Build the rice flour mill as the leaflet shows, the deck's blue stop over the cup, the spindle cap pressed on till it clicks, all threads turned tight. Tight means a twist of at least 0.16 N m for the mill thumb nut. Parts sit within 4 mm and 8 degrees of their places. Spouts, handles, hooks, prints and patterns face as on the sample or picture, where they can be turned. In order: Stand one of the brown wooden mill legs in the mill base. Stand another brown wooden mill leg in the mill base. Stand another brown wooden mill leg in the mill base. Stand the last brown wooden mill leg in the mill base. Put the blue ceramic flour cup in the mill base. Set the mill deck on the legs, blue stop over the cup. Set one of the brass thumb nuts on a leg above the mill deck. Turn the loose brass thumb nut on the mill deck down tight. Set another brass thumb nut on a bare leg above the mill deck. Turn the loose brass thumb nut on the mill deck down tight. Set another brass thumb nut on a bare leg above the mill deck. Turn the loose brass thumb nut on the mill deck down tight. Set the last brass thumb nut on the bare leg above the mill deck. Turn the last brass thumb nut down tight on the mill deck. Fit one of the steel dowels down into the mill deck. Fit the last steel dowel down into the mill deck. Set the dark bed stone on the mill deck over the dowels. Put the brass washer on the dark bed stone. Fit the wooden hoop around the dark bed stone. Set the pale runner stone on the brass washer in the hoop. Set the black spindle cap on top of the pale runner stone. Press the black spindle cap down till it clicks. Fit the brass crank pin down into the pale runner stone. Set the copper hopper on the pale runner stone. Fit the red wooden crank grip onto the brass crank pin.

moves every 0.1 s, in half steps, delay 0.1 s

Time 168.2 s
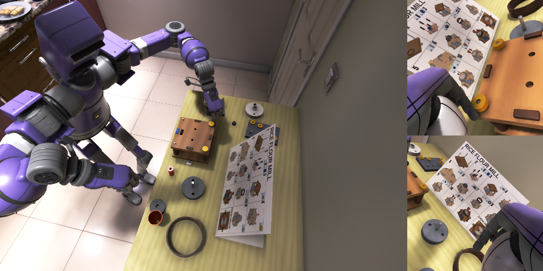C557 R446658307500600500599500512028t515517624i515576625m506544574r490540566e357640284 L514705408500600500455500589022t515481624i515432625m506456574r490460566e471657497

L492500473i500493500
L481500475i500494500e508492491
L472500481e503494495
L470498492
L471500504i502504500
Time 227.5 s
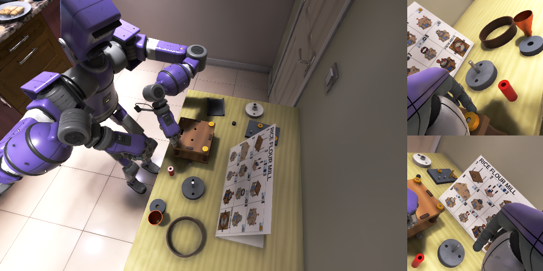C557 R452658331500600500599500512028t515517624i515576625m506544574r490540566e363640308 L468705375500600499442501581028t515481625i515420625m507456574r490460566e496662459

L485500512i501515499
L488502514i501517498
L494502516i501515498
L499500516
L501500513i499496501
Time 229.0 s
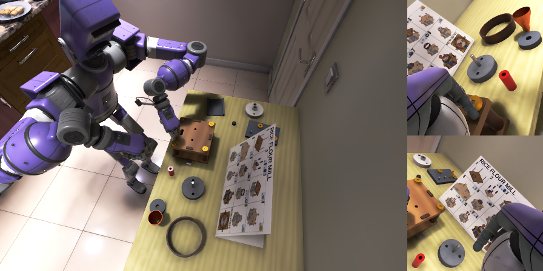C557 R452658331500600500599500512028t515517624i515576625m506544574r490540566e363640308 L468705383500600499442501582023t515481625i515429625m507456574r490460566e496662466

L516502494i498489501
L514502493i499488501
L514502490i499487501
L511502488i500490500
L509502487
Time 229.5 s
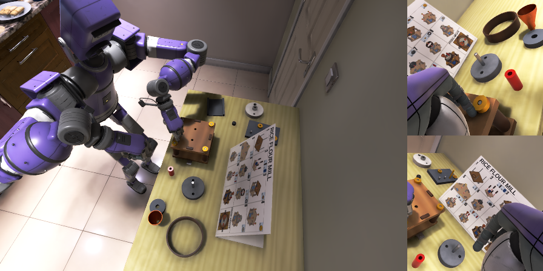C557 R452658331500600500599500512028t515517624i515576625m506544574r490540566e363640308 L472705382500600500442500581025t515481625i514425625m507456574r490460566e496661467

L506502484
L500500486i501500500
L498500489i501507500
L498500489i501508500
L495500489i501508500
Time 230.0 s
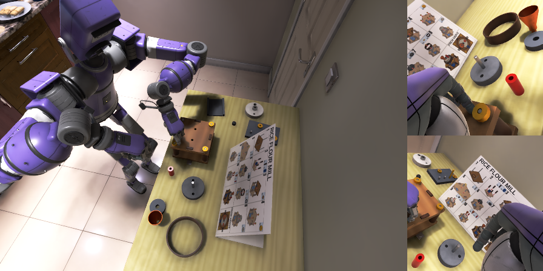C557 R452658331500600500599500512028t515517624i515576625m506544574r490540566e363640308 L472705378500600500442500581028t515481625i514420625m507456574r490460566e496661465

L492500490i501508500
L489500491
L490500493i502508500
Li502508499
Li502509499
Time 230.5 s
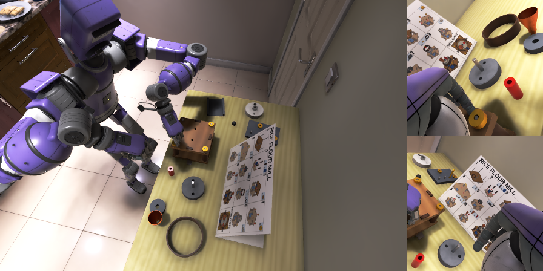C557 R452658331500600500599500512028t515517624i515576625m506544574r490540566e363640308 L472705376501600500442501581027t515481625i514423626m507456574r490460566e496661462

Li502510499
hold
L490500501i503510499
L487500498i503511499
L482500498i503511498
L479500498i503512498
L477500499i503513498
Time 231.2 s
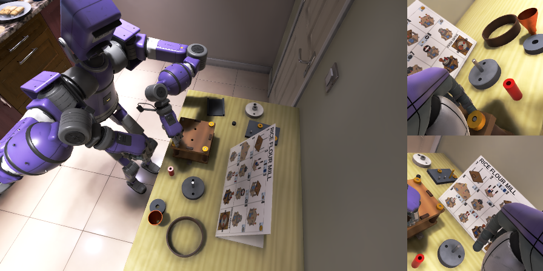C557 R452658331500600500599500512028t515517624i515576625m506544574r490540566e363640308 L470705376501600500441501581027t515481625i514421626m507456574r490460566e496662460

L477500502i503515498
L476500503i503517498
L484500509i501516497
L488502514
L493500514
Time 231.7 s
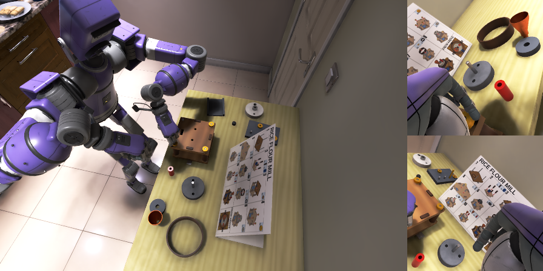C557 R452658331500600500599500512028t515517624i515576625m506544574r490540566e363640308 L466705376500600499442501582020t515481625i518436623m507456574r490460566e496662459

L495500511i498493502
L498500511i498489503
L499500512i498490502
L502500511i498493501
L507502512i498494500
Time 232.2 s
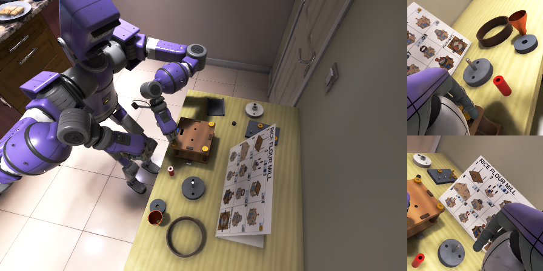C557 R452658331500600500599500512028t515517624i515576625m506544574r490540566e363640308 L465705379500600499443501582023t515481625i516429625m507456574r490460566e496662461

L511502512
L516502513
L518500512i497496500
L502500501500500500500
L497502498500498500500i496494500
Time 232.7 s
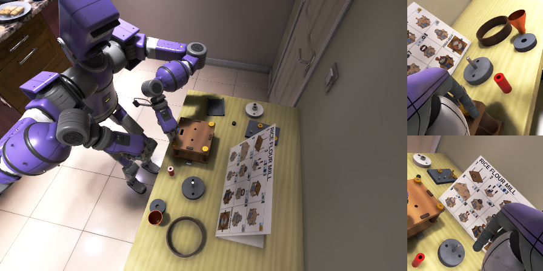C557 R452658331500600500599500512028t515517624i515576625m506544574r490540566e363640308 L466705381500600499444501583024t515481625i515428625m507456574r490460566e496662464

Li497493500
L501502498
hold
Li499493501
hold
L503498499503498499500
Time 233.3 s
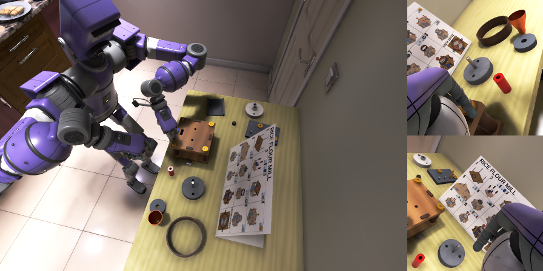C557 R452658331500600500599500512028t515517624i515576625m506544574r490540566e363640308 L465705381500600499443501582024t515481625i514427625m507456574r490460566e496663463

L503492499i500493501
L501486498i500493500
L501482498
L513486487
L528496473i500499500
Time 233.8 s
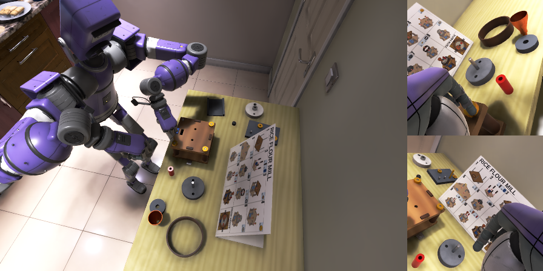C557 R452658331500600500599500512028t515517624i515576625m506544574r490540566e363640308 L466702380500600500442500582028t515481625i514420626m507456574r490460566e496661462

L539502463500498500500i501504500
L540504462i501506500
L528502473
L512502489500500500500
hold
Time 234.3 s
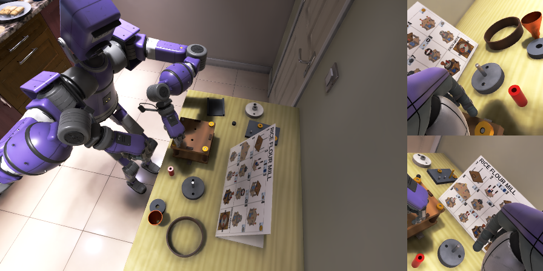C557 R452658331500600500599500512028t515517624i515576625m506544574r490540566e363640308 L473702373500600501442500581025t515481625i515425626m507456574r490460566e496661459

hold
L497506501e500496500
L497512501
L497514501
L500514500
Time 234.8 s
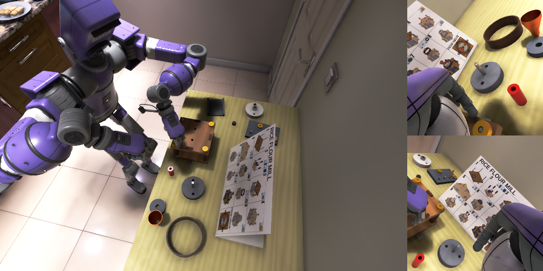C557 R452658331500600500599500512028t515517624i515576625m506544574r490540566e363640308 L473704373500600501442500581025t515481625i515425626m507456574r490460566e496661459

L500508500
hold
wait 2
Lt501495500i500505500
hold
Lt500495500i500506500
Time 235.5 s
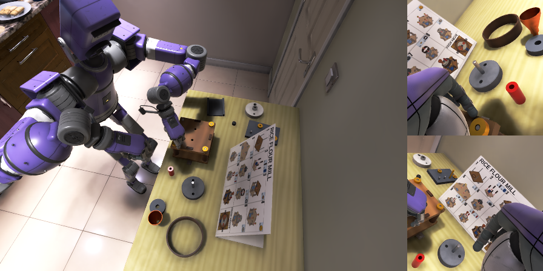C557 R452658331500600500599500512028t515517624i515576625m506544574r490540566e363640308 L473705373500600500442500581024t515480625i515426626m507456574r490460566e496662459

Lt500495500i500506500
Lt500496500i500506500
Lt500495500i500507500
Lt500495500i501508500
Lt499500500i501508500
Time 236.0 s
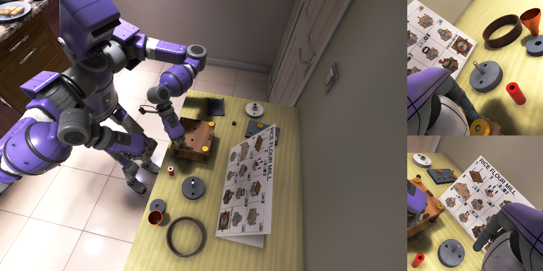C557 R452658331500600500599500512028t515517624i515576625m506544574r490540566e363640308 L473705373500600500442500581012t515472625i515434626m507456574r490460566e496662459

Lt500498499i501505499
Lt501481494i503520492m499500499r500500498
Lt504465485i507535482m500500497r500500497
Lt506456477i510543474r500500497
L499502502500502500500t505457477i509542475m500500497r500500497
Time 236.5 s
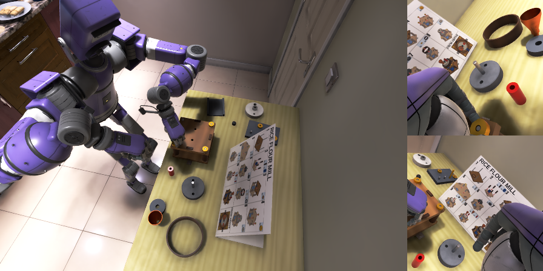C557 R452658331500600500599500512028t515517624i515576625m506544574r490540566e363640308 L473705373500600500441500581008t516470624i515438626m506456572r490460564e496662459

Lm500500497r500500497
Li510543474m500500497r500500497
Lt504459478m500500497r500500497
hold
L501500498500508500500m500500497r500499498
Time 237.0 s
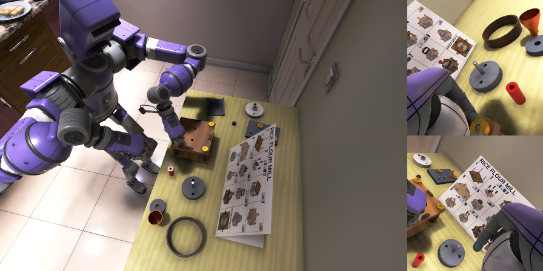C557 R452658331500600500599500512028t515517624i515576625m506544574r490540566e363640308 L473705373500600500442500581007t516469624i515437626m507456567r490460559e496662460

L501500498500522500500
L501500498502534501500m500500497r500499498
L499500497502538501500
L499500497499540502500
L498500499499540502500t500459478m500499499r500498499
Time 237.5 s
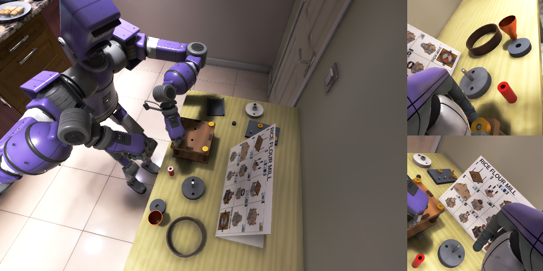C557 R452658331500600500599500512028t515517624i515576625m506544574r490540566e363640308 L474705373501600500463500593008t520469624i515437626m507456564r490459556e496662464

L497500498500532500500e501494513
hold
Lt495460479
hold
hold
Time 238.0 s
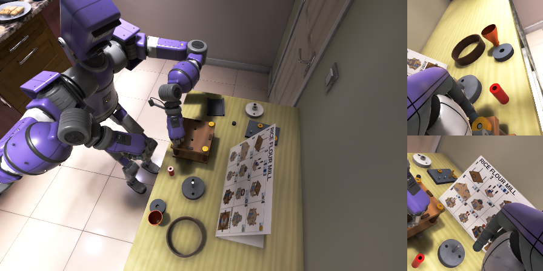C557 R452658331500600500599500512028t515517624i515576625m506544574r490540566e363640308 L474705373501600500479500598008t523468624i515437626m507455563r490457556e496661467

L497502498501518503500
L498502499502534501500t494459478i510544473
L499502497502540501500
L499502497500538500500t492460479i509544473
L501500498499526502500
